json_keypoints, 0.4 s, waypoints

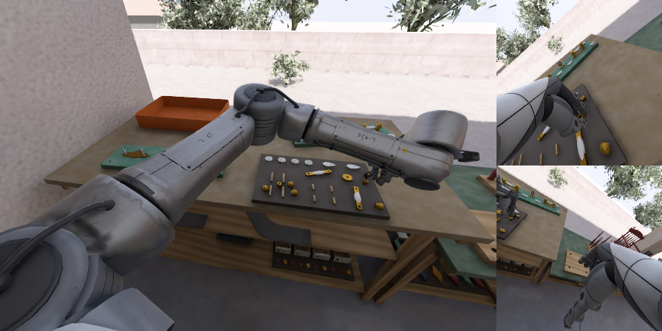R 501 -453 253, 0 0 -100, 100 0 0, 104, tips 9 -10 133, 25 112 135, 7 113 135, -11 113 131. L 695 -88 86, 0 0 -100, -94 -33 0, 4, tips 17 -39 134, 26 -59 135, 6 -60 135, -11 -46 60. Base. Head 29 39. Camera 130 39 481, 68 39 -63, 49 -87 0
{"right": {"points": [501.6, -453.2, 373.3, 439.5, -452.8, 253.4, 563.2, -452.9, 253.2], "thumb": [8.8, -10.0, 133.1], "index": [24.9, 112.2, 134.9], "middle": [6.5, 112.7, 135.3], "ring": [-11.4, 113.1, 131.3]}, "left": {"points": [695.6, -88.4, 206.0, 684.2, -92.4, 86.0, 706.8, -84.5, 86.0], "thumb": [16.7, -39.2, 133.9], "index": [26.2, -58.8, 135.5], "middle": [6.0, -59.9, 135.4], "ring": [-10.7, -46.4, 59.9]}, "base": [0.0, 0.0, 0.000], "head": [0.513, 0.674]}

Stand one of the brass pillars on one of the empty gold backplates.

{"right": {"points": [501.4, -452.0, 374.1, 439.4, -451.8, 254.2, 563.1, -451.9, 254.0]}, "left": {"points": [670.6, 1.7, 223.7, 661.3, -1.8, 103.7, 680.1, 4.9, 103.7], "thumb": [16.7, -50.3, 130.5], "index": [24.0, -52.5, 133.7], "middle": [6.3, -55.7, 133.0], "ring": [-10.6, -46.2, 60.1]}, "head": [0.511, 0.675]}
